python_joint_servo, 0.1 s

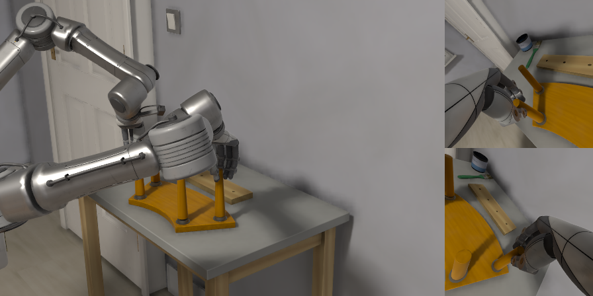R joints 100 70 -90 117 77 -52 52, 660 -169 145, -1 0 -100, 90 43 -1, 12, tips 17 40 134, 25 69 135, 6 66 135, -11 63 131. L joints 128 39 -114 97 -78 87 -48, 563 87 145, 0 0 -100, -47 -88 0, 12, tips 17 -39 134, 25 -67 136, 6 -68 135, -11 -63 132. Torso joints 506. Base. Camera -197 -1369 745, 55 76 -34, 81 -59 -2
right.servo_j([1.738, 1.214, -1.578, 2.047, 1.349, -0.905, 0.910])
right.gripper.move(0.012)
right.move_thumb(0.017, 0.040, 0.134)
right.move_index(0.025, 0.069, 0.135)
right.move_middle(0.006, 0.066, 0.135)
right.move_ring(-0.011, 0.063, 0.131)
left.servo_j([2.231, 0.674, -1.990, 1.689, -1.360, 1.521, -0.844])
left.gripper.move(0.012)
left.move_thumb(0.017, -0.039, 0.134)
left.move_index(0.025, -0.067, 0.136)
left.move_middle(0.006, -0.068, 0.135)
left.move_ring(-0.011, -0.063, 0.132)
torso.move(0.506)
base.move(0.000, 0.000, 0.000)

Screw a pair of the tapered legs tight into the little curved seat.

right.servo_j([1.772, 1.133, -1.608, 2.094, 1.170, -1.196, 1.497])
right.gripper.move(0.000)
right.move_thumb(0.018, 0.058, 0.127)
right.move_index(0.024, 0.059, 0.132)
right.move_middle(0.006, 0.061, 0.133)
left.servo_j([2.230, 0.798, -1.938, 1.858, -1.561, 1.340, -1.140])
left.gripper.move(0.000)
left.move_thumb(0.018, -0.058, 0.127)
left.move_index(0.023, -0.055, 0.132)
left.move_middle(0.006, -0.063, 0.133)
